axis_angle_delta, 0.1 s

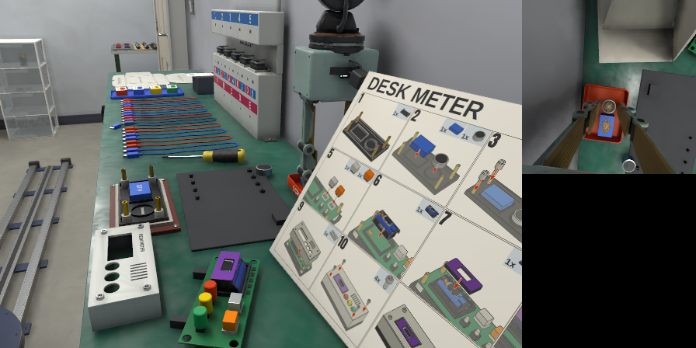R 970 457 46, 0 0 -100, -68 -73 0, 46. Base. Camera 1214 -178 346, -48 79 -40, 85 52 1

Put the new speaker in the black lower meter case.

position: -1.2 -0.7 2.5
